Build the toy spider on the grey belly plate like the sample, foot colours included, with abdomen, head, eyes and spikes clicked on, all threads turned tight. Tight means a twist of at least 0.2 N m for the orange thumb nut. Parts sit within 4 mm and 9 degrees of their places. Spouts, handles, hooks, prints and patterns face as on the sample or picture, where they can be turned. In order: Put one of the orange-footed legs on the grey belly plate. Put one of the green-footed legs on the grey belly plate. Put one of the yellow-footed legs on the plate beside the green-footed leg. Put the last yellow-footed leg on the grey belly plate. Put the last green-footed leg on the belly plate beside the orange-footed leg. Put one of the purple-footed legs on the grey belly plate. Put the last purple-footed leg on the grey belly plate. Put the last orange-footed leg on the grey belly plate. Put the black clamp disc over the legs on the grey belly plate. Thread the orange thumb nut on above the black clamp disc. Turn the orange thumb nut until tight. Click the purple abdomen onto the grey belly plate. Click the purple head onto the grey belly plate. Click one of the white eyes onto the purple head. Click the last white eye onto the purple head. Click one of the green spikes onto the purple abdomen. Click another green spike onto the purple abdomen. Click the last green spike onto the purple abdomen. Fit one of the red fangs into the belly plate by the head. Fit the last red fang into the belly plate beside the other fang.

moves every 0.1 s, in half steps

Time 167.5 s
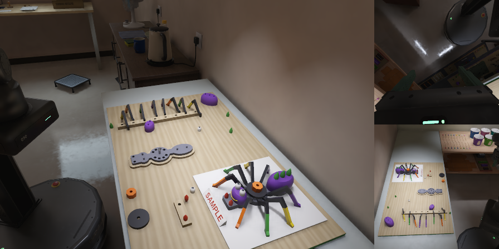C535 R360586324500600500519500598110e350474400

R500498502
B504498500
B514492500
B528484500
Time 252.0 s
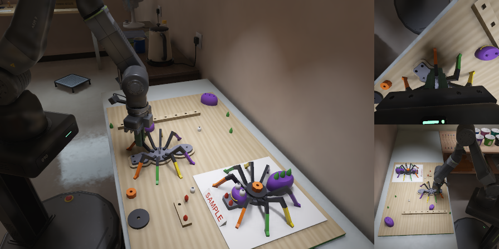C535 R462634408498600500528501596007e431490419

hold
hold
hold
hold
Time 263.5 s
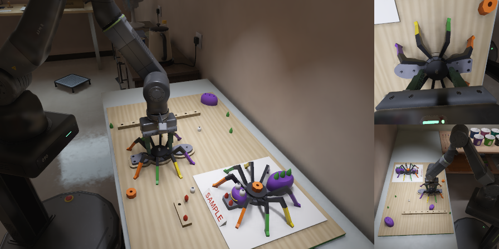C535 R479635404500600500406500466064e438496416

R493440488500496498500
R489430475500490500500
R477446449500482500500
R468474424500474500477
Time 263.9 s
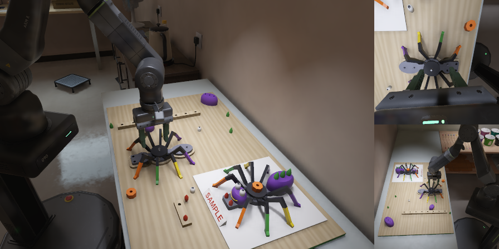C535 R476623395500600500410500456064e428487412

R461492408500470500500
R458498400500466500500
R458504398500464500500
R459516402498466500500
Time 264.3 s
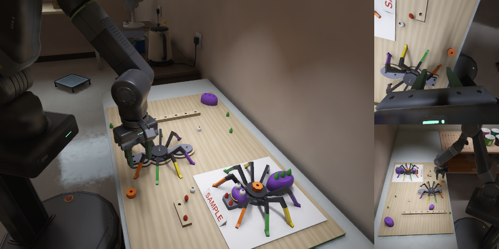C535 R467624373500600501424501435041e425486399

R465538418498472500500
R473558439498478500500
R484554465498486500500
R493536486
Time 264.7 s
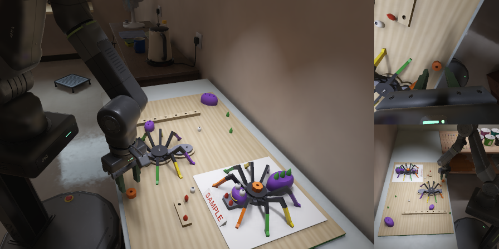C535 R462635362500600500434500425041e431492389

R498516496
R498504500
hold
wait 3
R500498502
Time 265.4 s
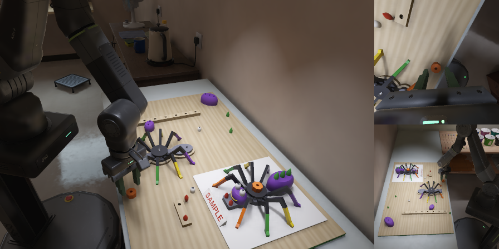C535 R462636361500600500434500425041e433494388

hold
hold
hold
R500514502500496500500
R502526502500494500500
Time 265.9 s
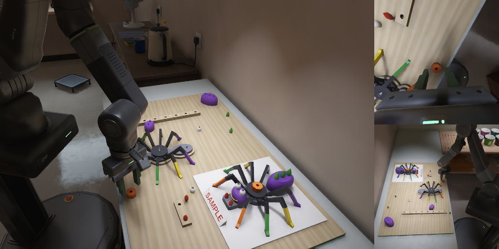C535 R462637362500600500435500424041e434494388

R500530502
R498528502
R498516502
R498504500
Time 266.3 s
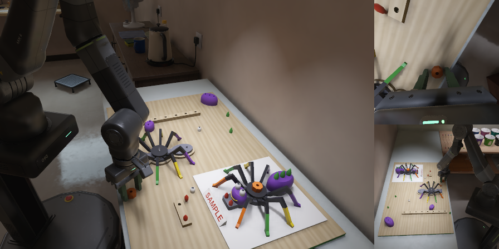C535 R463643362500600500436500423041e438498387

hold
R498498500500500500460
hold
hold
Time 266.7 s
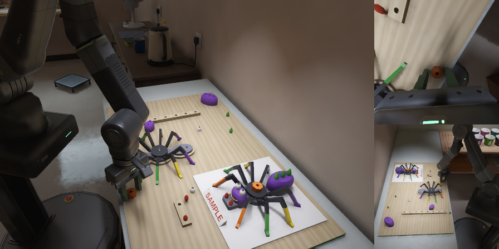C535 R463643362500600500436500423030e438498387

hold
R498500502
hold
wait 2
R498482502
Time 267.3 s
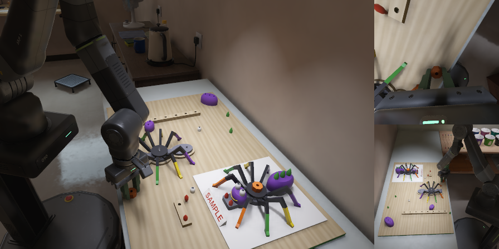C535 R463643362500600500436500423026e438498387

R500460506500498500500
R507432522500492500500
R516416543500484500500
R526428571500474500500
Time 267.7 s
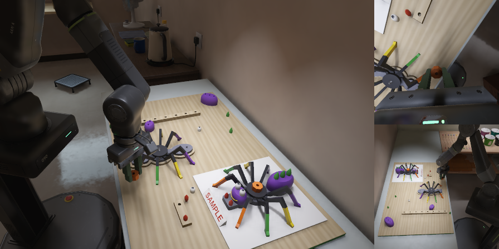C535 R465628369500600500443500418027e429489393

R533452588500466500500
R539476598500462500500
R539492598502462500500
R537500596502464500500
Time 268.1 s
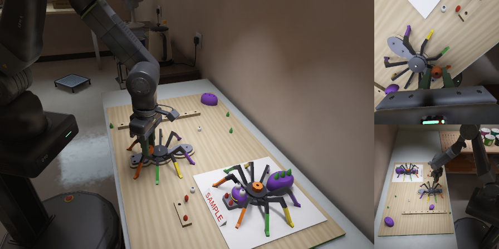C535 R474623390500600499469499405026e427486406

R533504588502466500500
R524514567500474500500
R516528543500484498500
R507534522502492498500
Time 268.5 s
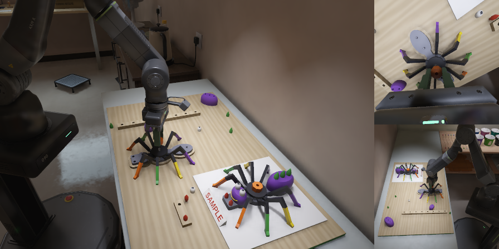C535 R479628403500600499486499401026e431490415

R500530506
R498516498
R498504498500500500500
hold
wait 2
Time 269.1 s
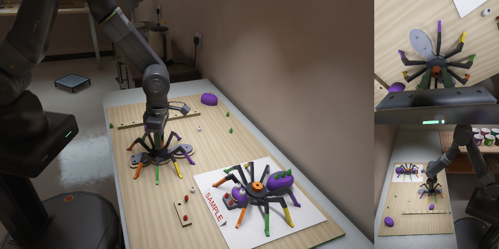C535 R480631403500600500486500401026e434492416

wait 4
R496502500
R496506500
R498510500
R498510498
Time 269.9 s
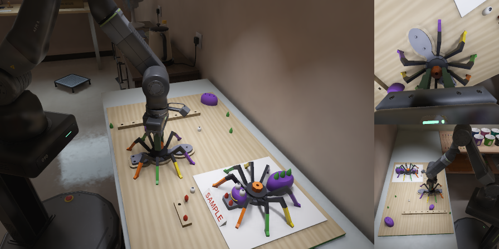C535 R479632404500600500486500401026e435493416

R498510498
R498508500
hold
hold
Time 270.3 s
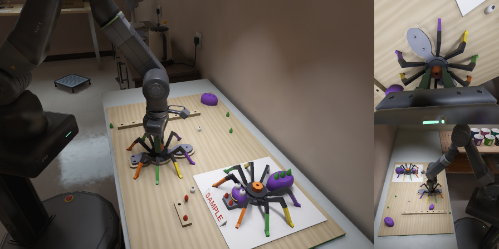C535 R479634403500600500486500401026e437494416

R498500500500516500500
R498502500500538500500
R498502500500568500500
R498502500500594500500
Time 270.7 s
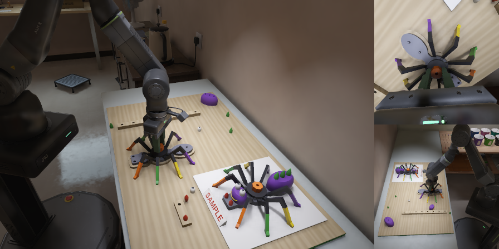C535 R479634403500600500458500409026e437494416

R498502500500604500500
R498502500500608500500
R498502500500608500500
R500500500500608500500
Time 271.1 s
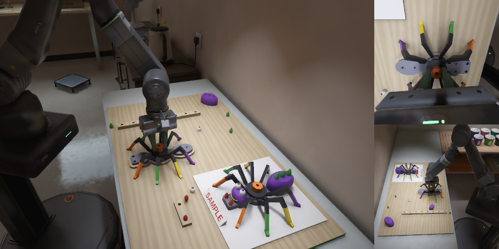C535 R479634403500600500406500467026e437494416

R500500500500608500500
R498500500500608500500
R498500500500608500500
R498500500500606500500
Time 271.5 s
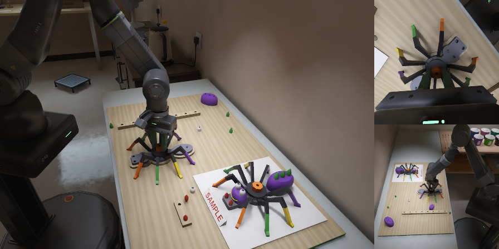C535 R479634403500600500412500547026e437494416

R498500500500606500500
R498500500500606500500
R498500500500606500500
R498500500500608500500
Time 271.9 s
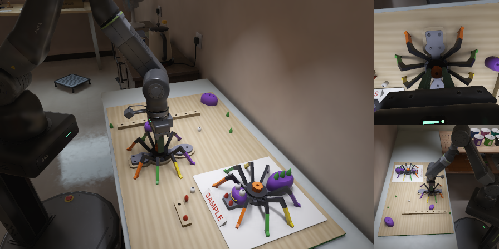C535 R479634403500600500474500596026e437494416

R498500500500608500500
R498500500500606500500
R498500500500606500500
R498500500500606500500
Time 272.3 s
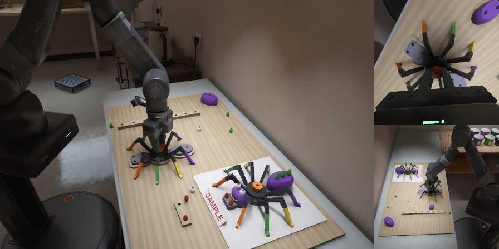C535 R479634403500600500553500585026e437494416

R498500500500606500500
R498500500500608500500
R498500500500608500500
R498500500500606500500
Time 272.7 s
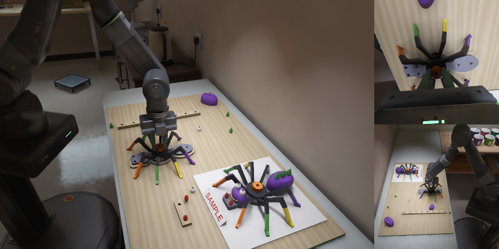C535 R479634403500600500598500519026e437494416

R498500500500606500500
R498500500500608500500
R498500500500608500500
R498500500500606500500
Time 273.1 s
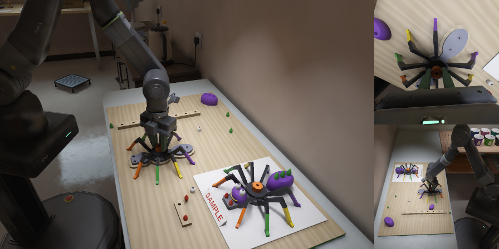C535 R479634403500600500581500441026e437494416

R498500500500606500500
R498500500500600500500
R498500500500562500500
hold
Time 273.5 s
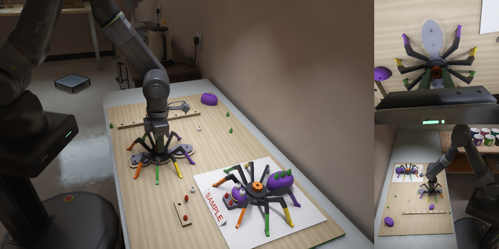C535 R479634403500600500527500404026e437494416

hold
hold
R498498500500500500511
hold
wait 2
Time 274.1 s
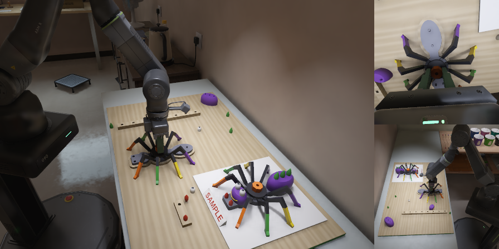C535 R479634403500600500526500403037e437494416

hold
hold
R498500498500476500500
R498500498500436500500
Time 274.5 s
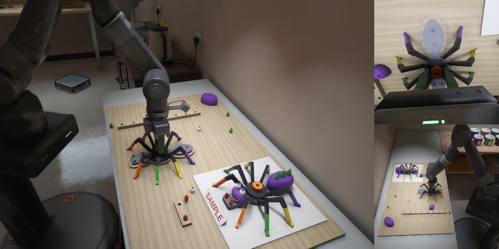C535 R479634403500600500540500408037e437494416

R498500500500408500500
R498498500500398500500
R498498500500398500500
R498498500500398500500
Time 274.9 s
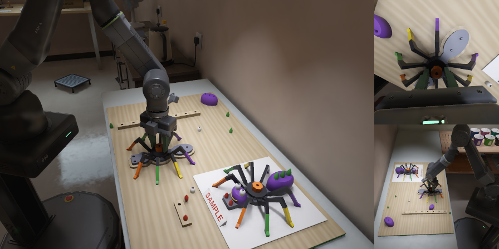C535 R479634403500600500592500462037e437494416

R498500500500398500500
R498500500500398500500
R498498498500398500500
R498498498500398500500
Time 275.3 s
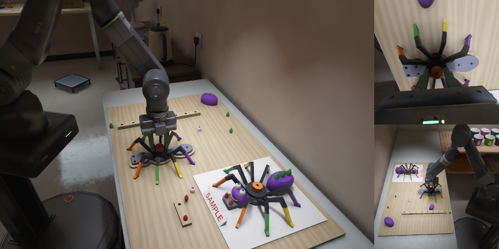C535 R479634403500600499592500538037e437494416

R498498500500398500500
R498498500500398500500
R498498500500398500500
R498500500500398500500
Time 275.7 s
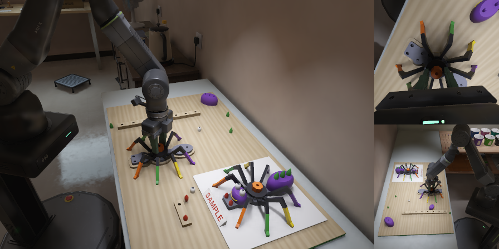C535 R479634404500600500538500592037e437494416

R500500500500398500500
R500498498500398500500
R498498498500398500500
R498498500500398500500
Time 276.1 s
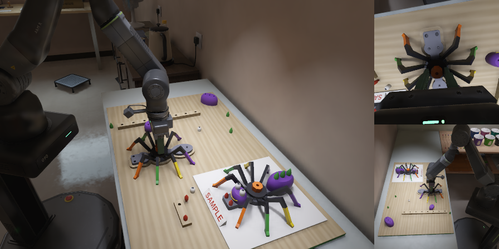C535 R479634403500600500462500592037e437494416

R498500500498398500500
R498500500498398500500
R498498500500398500500
R498498500500398500500
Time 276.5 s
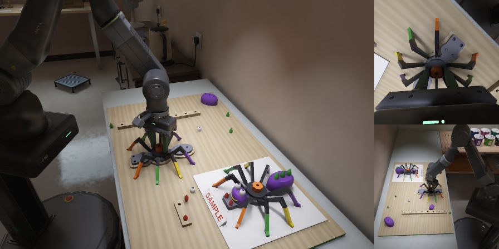C535 R479634403500600500408500539037e437494416

R498498500500398500500
R498500500500398500500
R498500498500398500500
R498498498500398500500
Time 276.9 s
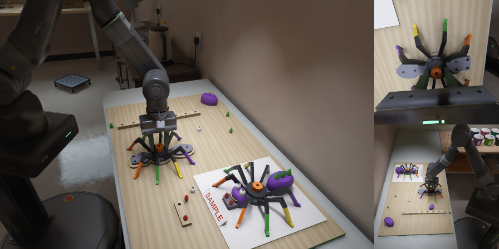C535 R479635403500600500408500462037e437494416

R498498500500398500500
R498498500500398500500
R498500500500420500500
R498500500500462500500
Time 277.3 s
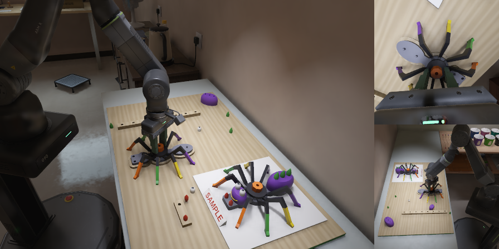C535 R479635403500600500449500414037e437494416

hold
hold
R498498498500502498463
hold
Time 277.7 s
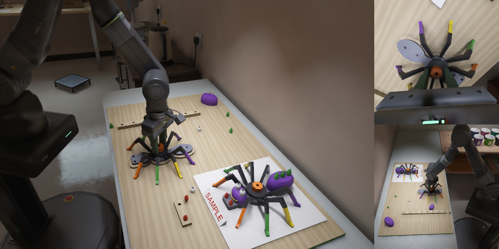C535 R479635403500600500450500414037e437494416

R498498500500500500500
hold
hold
hold
R500500500500508500500
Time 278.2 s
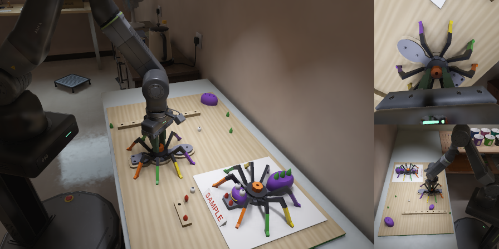C535 R479634403500600500450500413026e437494416

R500500500500524500500
R498500500500552500500
R498500500500582500500
R498500500500600500500
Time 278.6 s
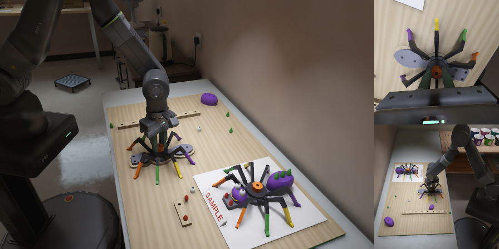C535 R479634403500600500421500439026e437494416

R498500500500606500500
R498500500500608500500
R498500500502608500500
R498500498502608500500
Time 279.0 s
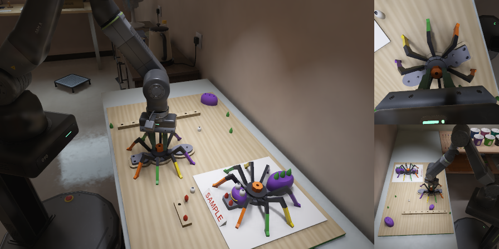C535 R479635403500600500401500516026e437494416

R498500500500608500500
R498500500500606498500
R498500500500606498500
R498500500500608500500
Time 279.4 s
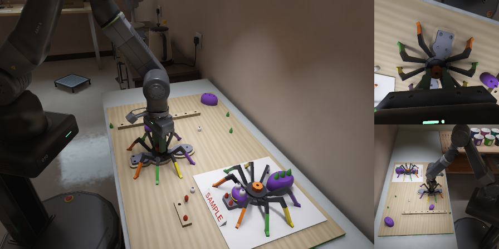C535 R479635403500600500436500577026e437495416

R498500500500608498500
R498500500500608498500
R498500500500606500500
R498500500500606500500
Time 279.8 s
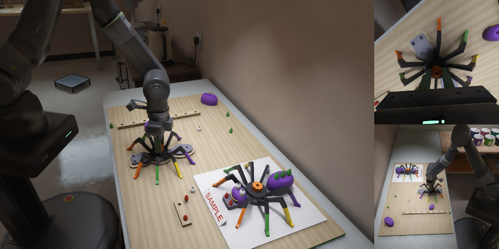C535 R479635403500600500524501597026e437495416

R498500500500608498500
R498500500500608498500
R498500500500608500500
R498500500500608500500
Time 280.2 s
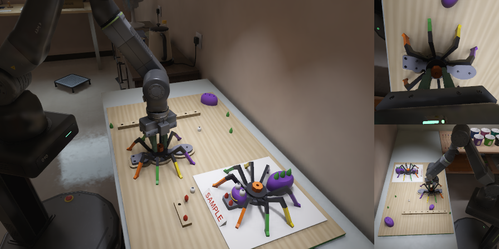C535 R479635403500600500588500548026e437495416

R498500500500606500500
R498500500500606500500
R498500500500608500500
R498500500500608500500
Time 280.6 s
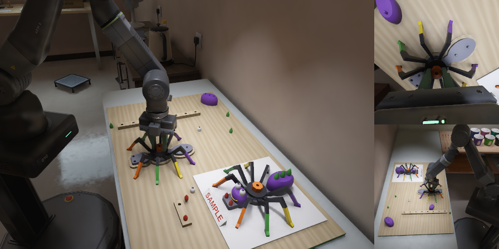C535 R479635403500600500595500469026e437494416

R498500500500608500500
R498498500500608500500
R498498500500606500500
R498498500500582500500
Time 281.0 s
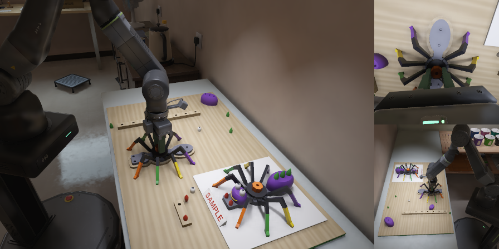C535 R479635403500600500542500409026e437494416

R498498500500540500500
hold
hold
R498498500500500500511
hold
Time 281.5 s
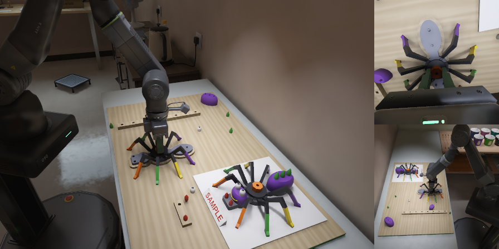C535 R479635403500600500525500403026e437494416

hold
hold
R498500500500492500500
R498500500500456500500
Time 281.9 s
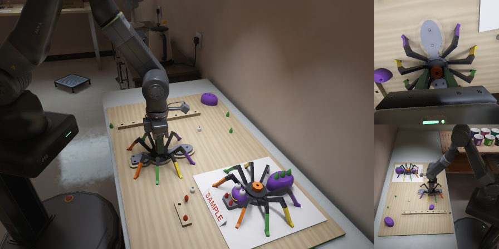C535 R479635403500600500527500404037e437494416

R498498500500418500500
R498498500500400500500
R500498498500398500500
R500500498500398500500
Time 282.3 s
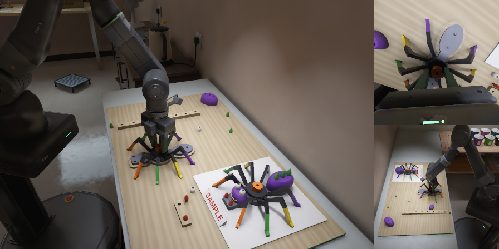C535 R479635403500600500583500444037e437494416

R498500500500398500500
R498498500500398500500
R498498500500398500500
R498500500500398500500
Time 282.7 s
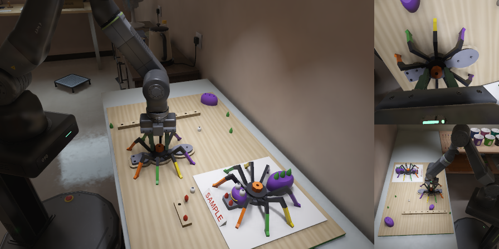C535 R479635403500600500600500509037e437494416

R498500500500398500500
R498498500500398500500
R498498498500398500500
R498498498500398500500
